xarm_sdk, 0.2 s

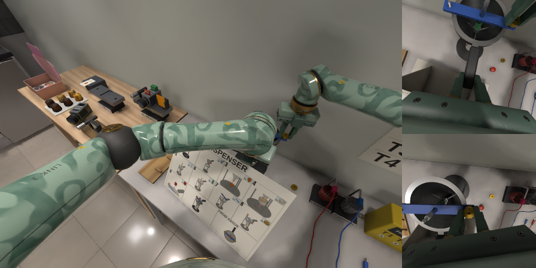R 508 -314 1100, 0 0 -100, -29 -96 0, 23. L 416 -167 1092, 35 -23 -91, -52 -85 1, 24. Base. Head 0 47. Camera 104 -1 1539, 68 0 -73, -1 -100 0
right.set_servo_cartesian([508.2, -313.9, 1100.2, 179.9, -0.3, -17.0])
right.set_gripper_position(180)
left.set_servo_cartesian([415.6, -166.6, 1092.5, 179.2, -24.6, -31.3])
left.set_gripper_position(183)
base.move(0.0, 0.0, 0.0)
head.move(-0.3, 47.1)

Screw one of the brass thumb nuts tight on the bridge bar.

right.set_servo_cartesian([507.8, -313.3, 1100.4, 179.9, -0.2, -20.5])
right.set_gripper_position(135)
left.set_servo_cartesian([416.1, -166.8, 1092.2, 179.0, -24.6, -31.2])
left.set_gripper_position(146)
